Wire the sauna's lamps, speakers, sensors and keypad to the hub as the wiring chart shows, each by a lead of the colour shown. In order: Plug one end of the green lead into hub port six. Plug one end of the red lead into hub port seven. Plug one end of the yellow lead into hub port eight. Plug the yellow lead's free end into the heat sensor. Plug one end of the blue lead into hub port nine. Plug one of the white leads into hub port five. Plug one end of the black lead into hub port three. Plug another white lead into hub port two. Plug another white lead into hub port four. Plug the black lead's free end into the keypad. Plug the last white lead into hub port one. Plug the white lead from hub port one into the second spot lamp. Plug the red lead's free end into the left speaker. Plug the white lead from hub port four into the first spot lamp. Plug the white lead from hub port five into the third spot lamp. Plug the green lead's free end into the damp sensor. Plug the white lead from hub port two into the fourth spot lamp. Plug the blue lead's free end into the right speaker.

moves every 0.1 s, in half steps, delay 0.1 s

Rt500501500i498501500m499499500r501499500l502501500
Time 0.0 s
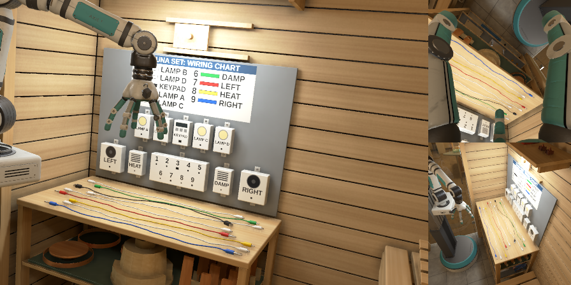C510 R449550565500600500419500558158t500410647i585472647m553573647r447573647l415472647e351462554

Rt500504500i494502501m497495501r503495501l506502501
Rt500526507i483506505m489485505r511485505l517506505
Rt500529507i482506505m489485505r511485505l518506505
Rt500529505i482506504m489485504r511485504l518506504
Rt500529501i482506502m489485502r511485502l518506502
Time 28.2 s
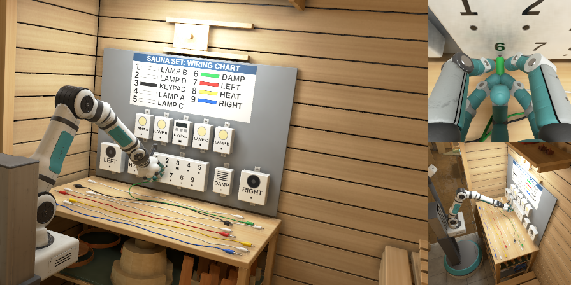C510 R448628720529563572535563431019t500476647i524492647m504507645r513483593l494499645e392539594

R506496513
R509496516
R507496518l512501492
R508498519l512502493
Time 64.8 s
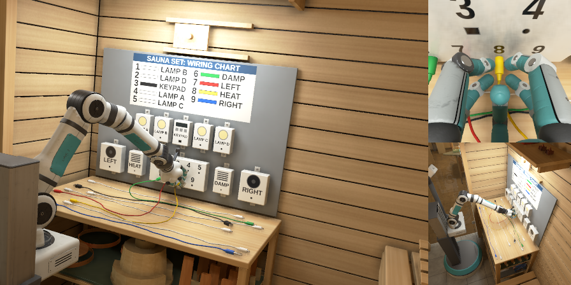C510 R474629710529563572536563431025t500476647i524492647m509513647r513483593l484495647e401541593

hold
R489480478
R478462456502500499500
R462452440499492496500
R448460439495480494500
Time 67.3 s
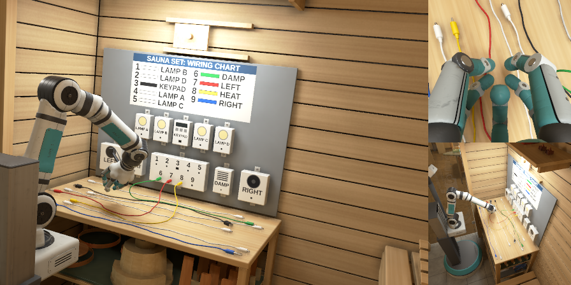C510 R406631672450576541586548515025t500476647i524492647m509513647r513483593l484495647e386531575

R445514478495466507500
R445516478495466507500
R450514482495474507500
R460512484497482505500
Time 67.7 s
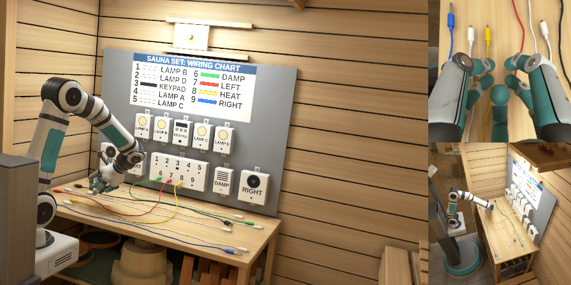C510 R393635668439575526579553532025t500476647i524492647m509513647r513483593l484495647e387532578

R477506488
hold
hold
hold
hold
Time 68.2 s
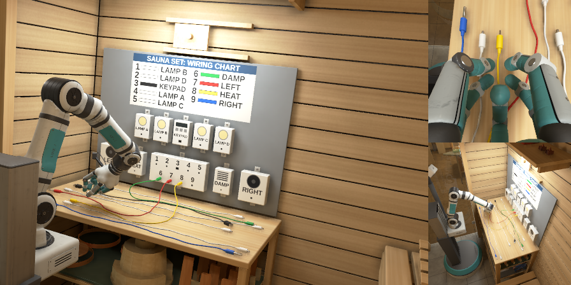C510 R390636667437574523577554535025t500476647i524492647m509513647r513483593l484495647e387532579

hold
R503500497
R503500497500498500500
hold
R500498497500500500500
hold
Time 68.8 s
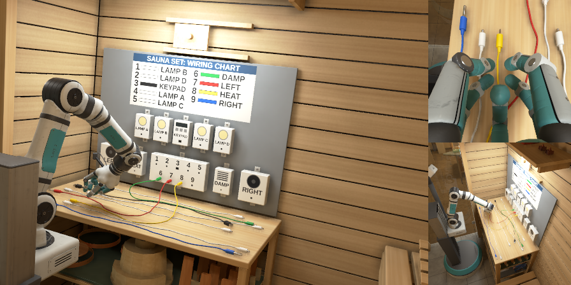C510 R391636666437575522576554535025t500476647i524492647m509513647r513483593l484495647e387532579

R494498500
R474508506500502500500
R452518514500504500500
R443522517500504500500
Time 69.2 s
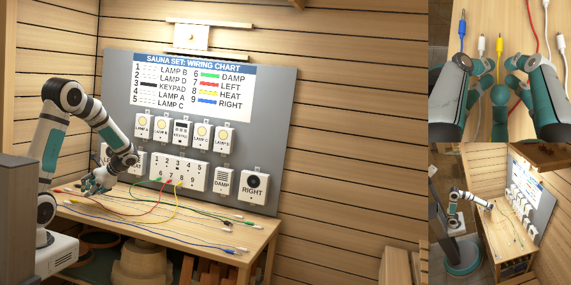C510 R383639669438575523577554534025t500476647i524492647m509513647r513483593l484495647e386532580

R449522514500504500500
R465528508501504502500
R481532503501504502500
R493524501
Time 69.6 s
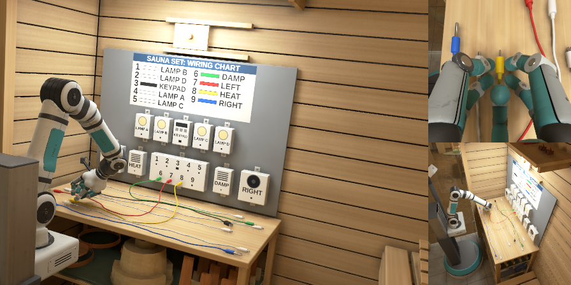C510 R377645671438574525578554532025t500476647i524492647m509513647r513483593l484495647e385533583

R499512498
R500504497
hold
hold
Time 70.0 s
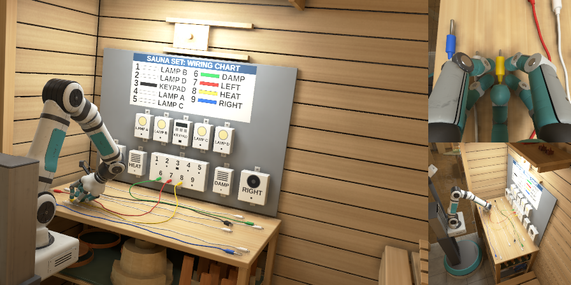C510 R376647671438574525578554532025t500476647i524492647m509513647r513483593l484495647e386534584

hold
Rm496494499l507502499
Rm494492498l509503498
Rm494491497l510503497
Rm495493496l509503496
Rm494491494l511504495
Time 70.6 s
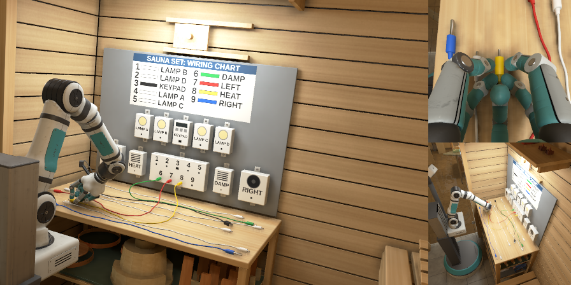C510 R376647671438574525578554532019t500476647i524492647m505506645r513483593l493497645e386534584

Rm492490492l511505494
Rm490489491l512506492
Rm488490490l514508490
Rm487491490l513509490
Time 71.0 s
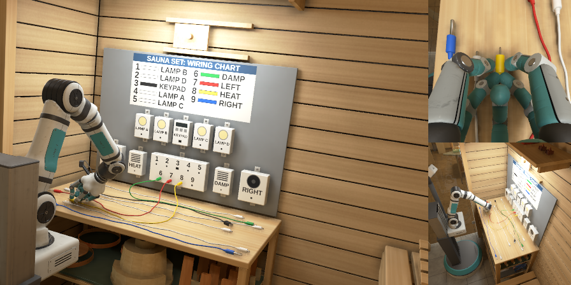C510 R376647671438574525578554532018t500476647i524492647m505504645r513483593l495497645e386534584

Rm486491490l513510490
hold
hold
Rm492491492l509504493
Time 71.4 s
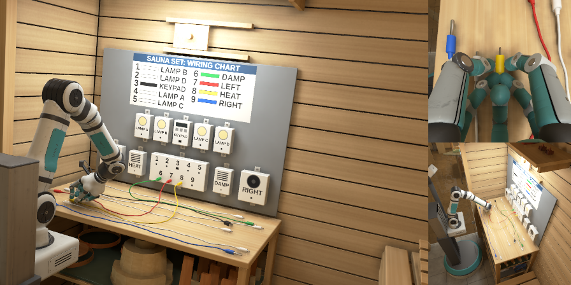C510 R376647671438574525578554532018t500476647i524492647m504505645r513483593l495497645e386534584

hold
hold
hold
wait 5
R503464500510504497500
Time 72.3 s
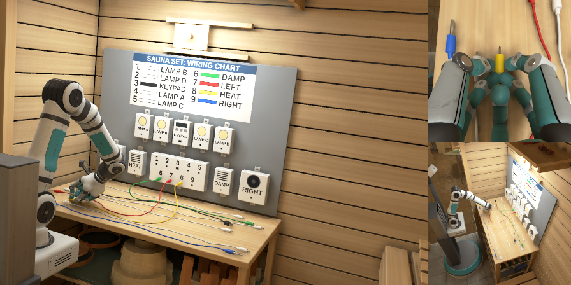C510 R376647671438574525578554532018t500476647i524492647m505504645r513483593l495496645e386534584

R505432506519508494500
R505434509522516495500
R506454516523526499500
R507464523520530502500
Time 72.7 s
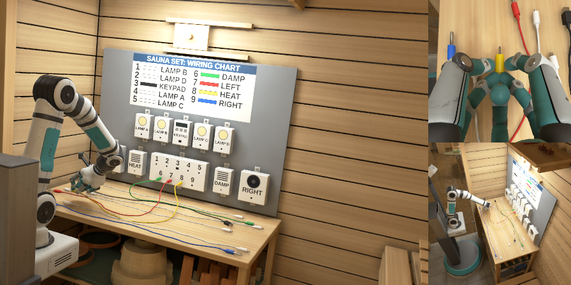C510 R377635674444572541582547531018t500476647i524492647m505504645r513483593l495496645e380530571

R510468528520532502500
R510474531518532500500
R510478533517532501500
R513478537515534503500
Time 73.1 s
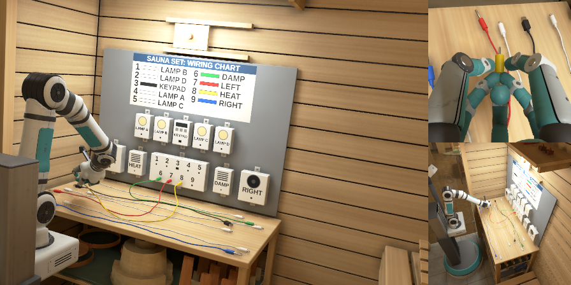C510 R379628682457563565588545515018t500476647i524492647m505504645r513483593l495496645e377529565

R515478537513536502500
R515478537510536502500
R518480537508536501500
R525484536507536502500
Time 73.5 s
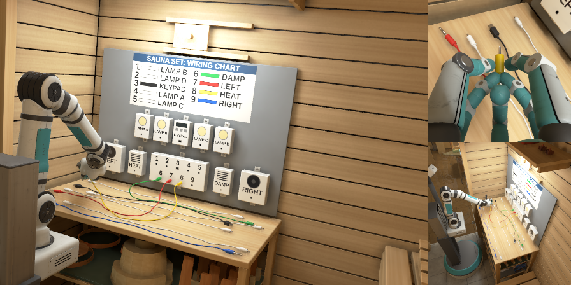C510 R383624691473558577589546496018t500476647i524492647m505504645r513483593l495496645e376529563

R528488534504536505500
R530492532500536506500
R531494531497536505500
R533494533495536507500
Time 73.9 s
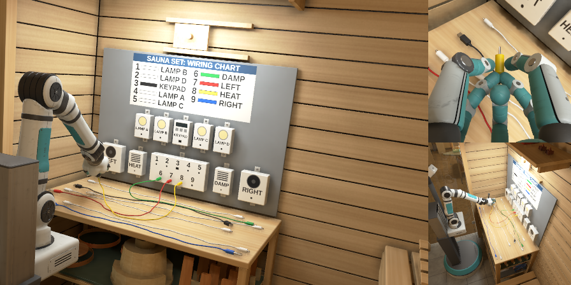C510 R389622699494556582583549473018t500476647i524492647m505504645r513483593l495496645e376529566

R534496531494534508500
R534498531494534508500
R536498530492534509500
R537498531492534512500
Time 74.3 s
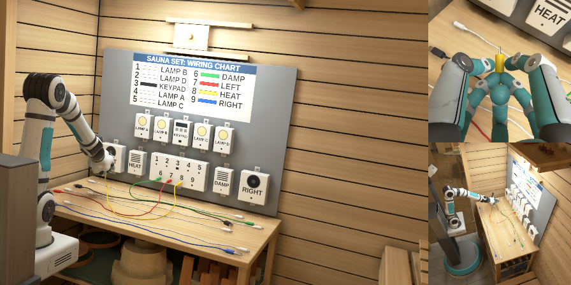C510 R398623707513562578567552447018t500476647i524492647m505504645r513483593l495496645e377530573

R538498533490532513500
R537500534489530518500
R537502537490530519500
R540506544491528518500
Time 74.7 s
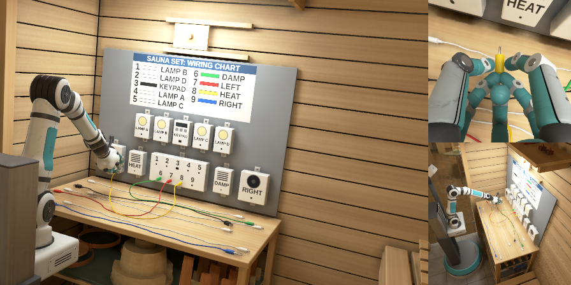C510 R405624714521569569549554431018t500476647i524492647m505504645r513483593l495496645e378533583

R540510550493526516500
R532510544496516511500
R521508534500506503500
R511502517
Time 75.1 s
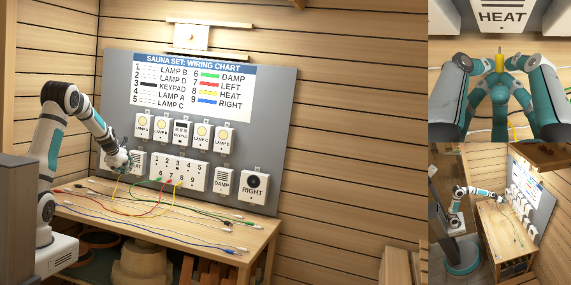C510 R412627724524575562532554422018t500476647i524492647m505504645r513483593l495496645e381537595

hold
hold
hold
R506498510
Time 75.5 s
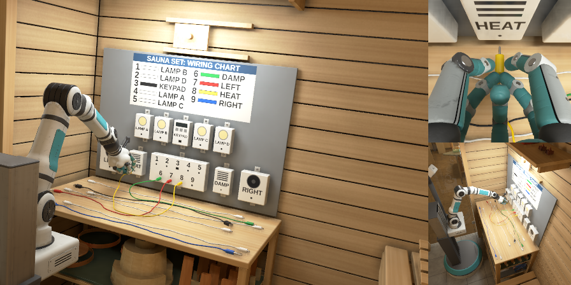C510 R413627726525574562532554422018t500476647i524492647m505504645r513483593l495496645e381538595

R511498519
R510498518
R506498510
R505496506
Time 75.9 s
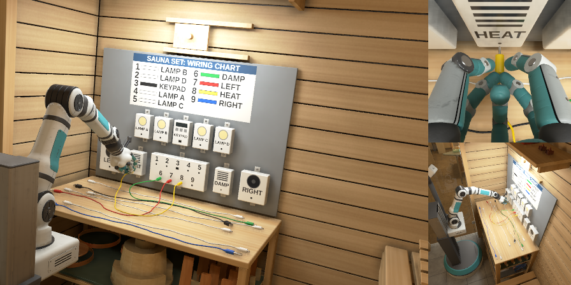C510 R415627730525574562533554422018t500476647i524492647m505504645r513483593l495496645e382539599

R505496503
R504496502
R503496503
hold
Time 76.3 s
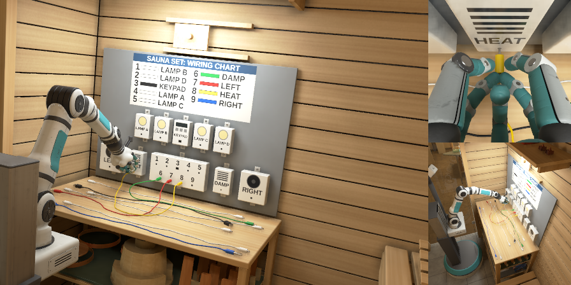C510 R415627731525574562532554422018t500476647i524492647m505504645r513483593l495497645e382540600

R503496500
hold
hold
R503496500
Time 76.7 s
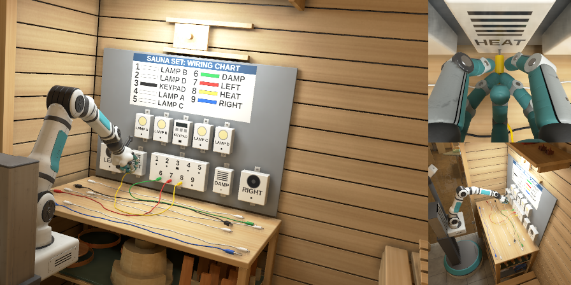C510 R415627731525574562532554422018t500476647i524492647m504504645r513483593l494497645e382540600

R504496502
R505496503510500497500
R504498502518500493500
R503498500518500493500
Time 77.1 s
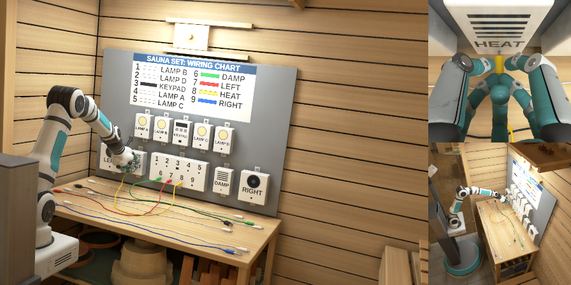C510 R416626732526571565533557425018t500476647i524492647m504505645r513483593l494498645e382539599

R500498500516500494500
R501498502513500494500
R501498504
R504496507503500500500
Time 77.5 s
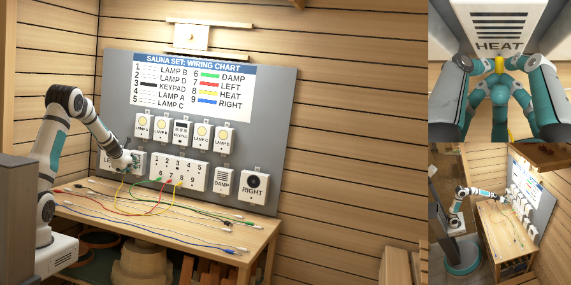C510 R416627732529563572536562430018t500476647i524492647m503505645r513483593l493498645e382539598

R506496510
R509496511
R508496512l512502493
R509498516m494488492
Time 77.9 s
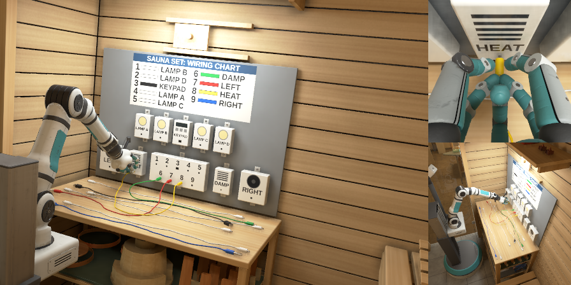C510 R416626733529563572536563431019t500476647i524492647m502507645r513483593l492500646e382539599

R509498516l512501493
R511498519m494488492l512501493
R512500521l512502493
hold
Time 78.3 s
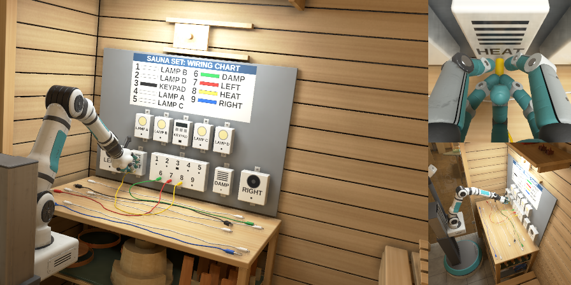C510 R416626734529563572536562430019t500476647i524492647m502507645r513483593l492499646e382540600

R506502510
R504502502
R502504496
R500502494l511504493
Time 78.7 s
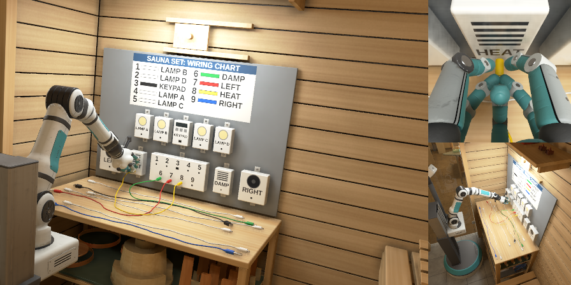C510 R416626734529563572536563431018t500476647i524492647m503506645r513483593l493498645e382540599

R500500494m492491493
hold
hold
Rm503505501l494498501
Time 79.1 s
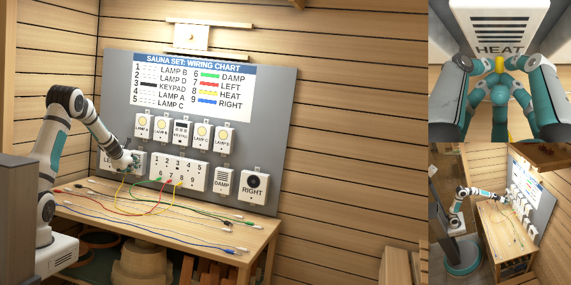C510 R416627733529563572536563431018t500476647i524492647m504504645r513483593l494496645e382539599

Rm504506501l493498501
Rl493498501
Rm504506501l493498501
Rm504505501
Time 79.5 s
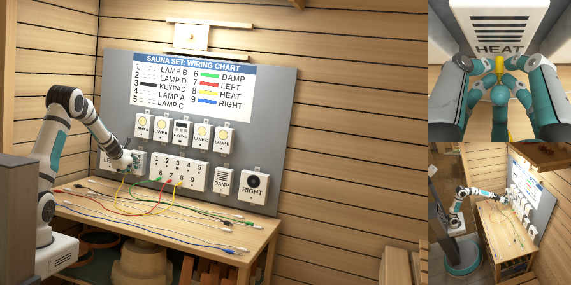C510 R416627733529563572536563431022t500476647i524492647m507509646r513483593l488495646e382539599

Rm502503501l497500501
hold
Rl500501500
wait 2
R496488485
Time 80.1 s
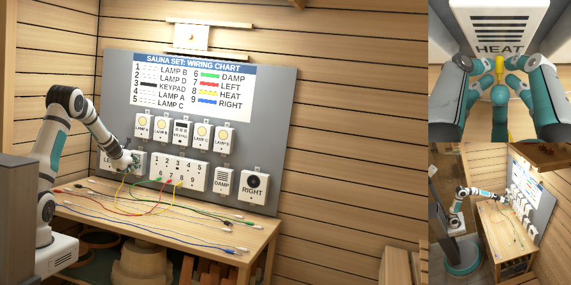C510 R416627733529563572536563431025t500476647i524492647m510513647r513483593l485495646e382539599

R487474469502498499500
R471458451505490496500
R460454437506482495500
R451460436506476492500
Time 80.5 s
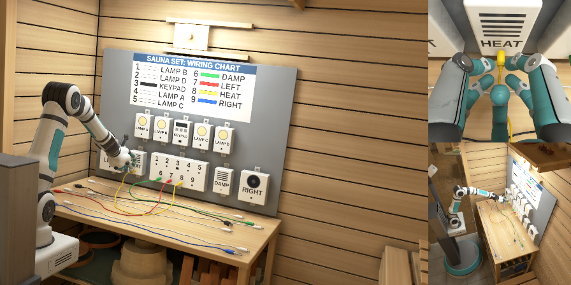C510 R410619724525560576542564436025t500476647i524492647m510513647r513483593l485495646e379534587

R448470442505470490500
R448482447505468490500
R450488450505466490500
R452494449505466490500
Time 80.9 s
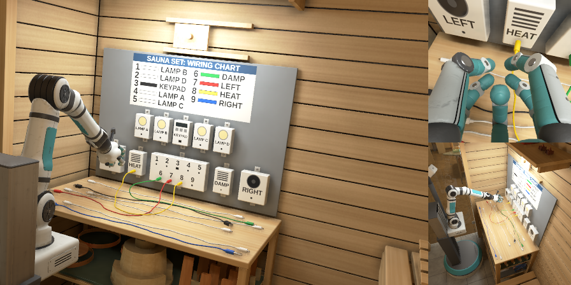C510 R400614714513556582558563448025t500476647i524492647m510513647r513483593l485495646e377530572

R452498449504466492500
R453504448501464492500
R456510448499464493500
R459512451498466494500
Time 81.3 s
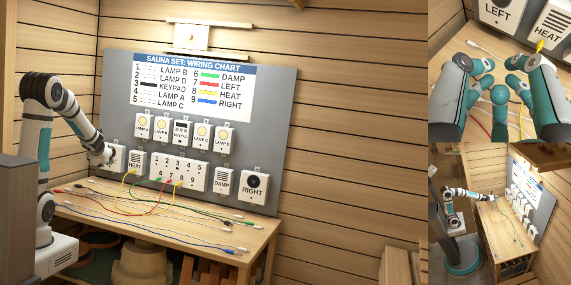C510 R387614701493554584575558470025t500476647i524492647m510513647r513483593l485495646e375529562

R461514451496466493500
R462516449495464494500
R466518448493464495500
R472522442493466495500
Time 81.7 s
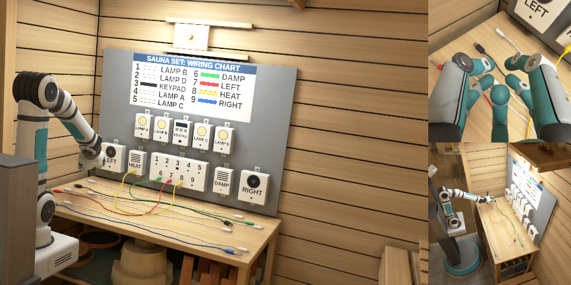C510 R379617691476556579583554486025t500476647i524492647m510513647r513483593l485495646e374529557

R477524438490466495500
R481524437489466496500
R484528435487466498500
R489530431485468497500
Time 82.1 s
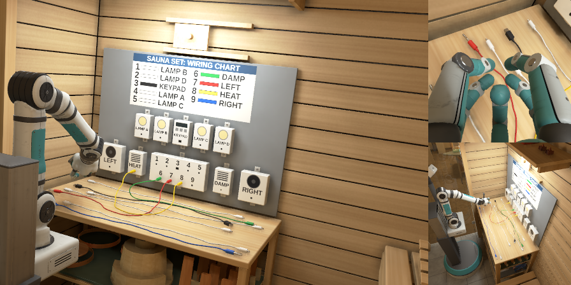C510 R373623678460563567586550505025t500476647i524492647m510513647r513483593l485495646e373529554

R492530428482468497500
R495532426480470498500
R498534426480472501500
R500532426480478504500
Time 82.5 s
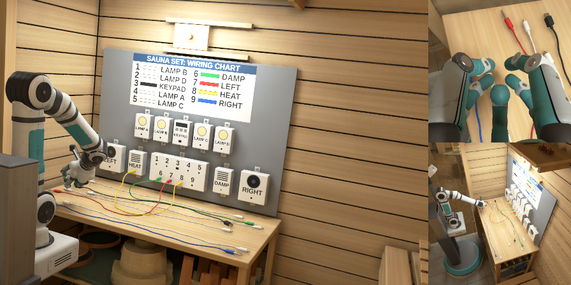C510 R371630661448571547584551518025t500476647i524492647m510513647r513483593l485495646e373529553

R503530435481486503500
R503518461488492502500
hold
R502500499
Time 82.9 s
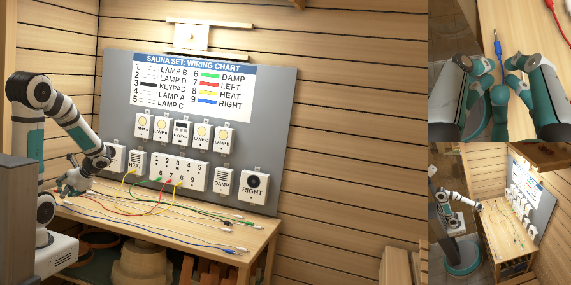C510 R371636649442574534581554520025t500476647i524492647m510513647r513483593l485495646e373529554

hold
R498500501
R482510513500494500500
R465520524500488500500
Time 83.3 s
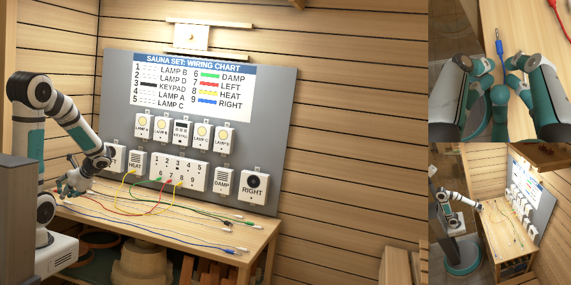C510 R370636650442574534581554521025t500476647i524492647m510513647r513483593l485495646e374529556

R461528528500486500500
R465528524500486500500
R478530514500486500500
R488530508500486500500
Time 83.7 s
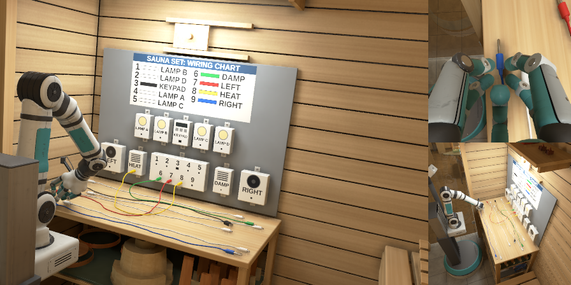C510 R362642655439575527579554529025t500476647i524492647m510513647r513483593l485495646e377529566

R497522503
R500512500
R502504496
hold
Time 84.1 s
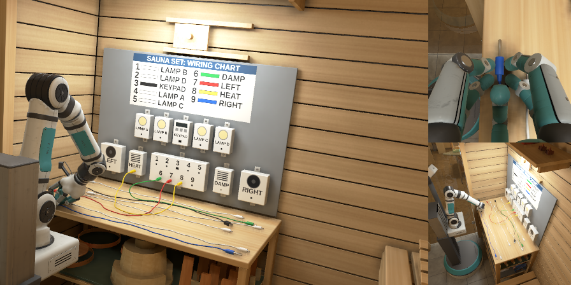C510 R361647656438575524577554533025t500476647i524492647m510513647r513483593l485495646e378530571

R502498499
Rm499500500
hold
hold
